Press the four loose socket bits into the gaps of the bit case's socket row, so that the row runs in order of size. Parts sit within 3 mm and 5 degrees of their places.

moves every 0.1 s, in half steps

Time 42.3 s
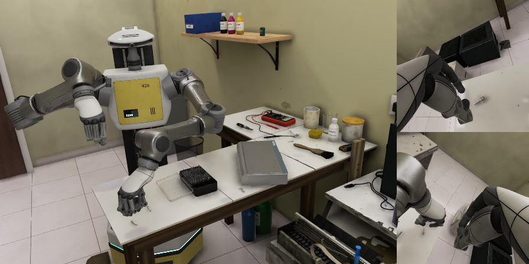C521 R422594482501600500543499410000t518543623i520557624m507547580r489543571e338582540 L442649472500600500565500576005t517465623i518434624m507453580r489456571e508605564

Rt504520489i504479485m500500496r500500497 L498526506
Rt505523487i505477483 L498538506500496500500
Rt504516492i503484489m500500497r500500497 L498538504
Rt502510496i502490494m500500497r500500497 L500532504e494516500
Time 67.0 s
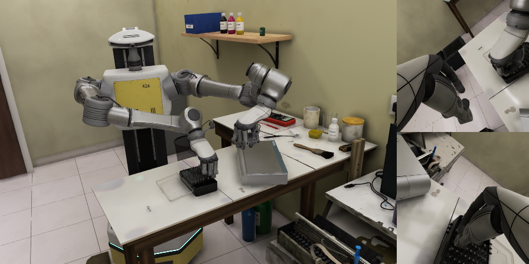C521 R504651525501600499542499409000t519546621i520555623m507548568r489547560e403585543 L535613504500600500590500544004t517464622i519434624m507454580r489457571e554593593

Rt503527486
Rt503527486
Rt503527486
Rt503527486
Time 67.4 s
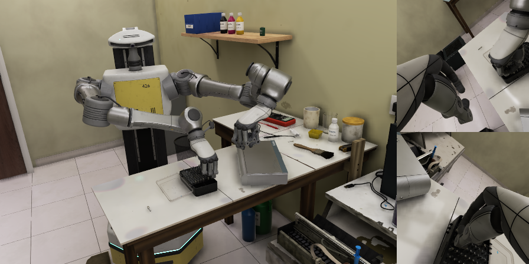C521 R504651525501600499542499409000t519546621i520555623m507548568r489547560e403585543 L535613504500600500590500544004t517464622i519434624m507454580r489457571e554593593

Rt503527486
Rt503527486
Rt503527486
Rt503527486 Le500492500
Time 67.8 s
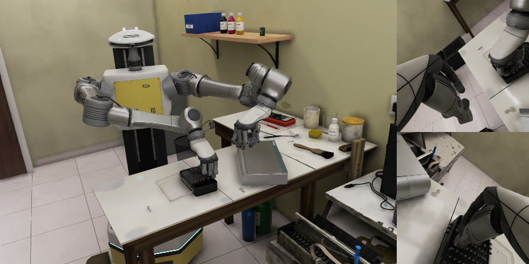C521 R504651525501600499542499409000t519546621i520555623m507548568r489547560e403585543 L535613504500600500590500544004t517464622i519434624m507454580r489457571e554593593

Rt503527486 Le506472504
Rt503527486e504506502 Le511450511
Rt503527486 Le511442515
Rt503527486 Le507442510
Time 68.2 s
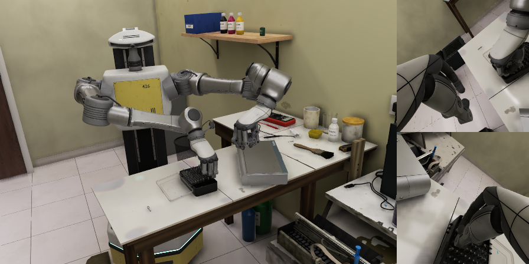C521 R504651525501600499542499409000t519546621i520555623m507548568r489547560e403585543 L535613504501600500590499543004t517464622i519434624m507454580r489457571e557585595

Rt503527486 Le503442510
Rt503527486 Le498438506
Rt503527486 L498498500e494444504
Rt503527486 Le490448501
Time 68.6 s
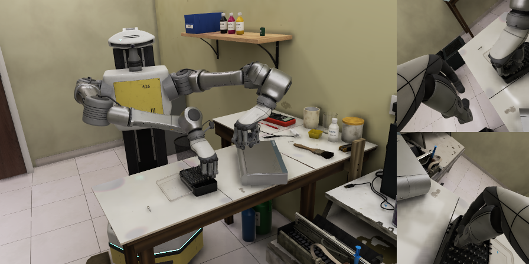C521 R504651526501600500542499409000t519546621i520555623m507548568r489547560e403585543 L535613504501600500590499544004t517464622i519434624m507454580r489457571e557572598

Rt503527486 Le486446497
Rt503527486 Le484450497
Rt503527486 Le482452493
R496512504t503527486 L488500501e483466491
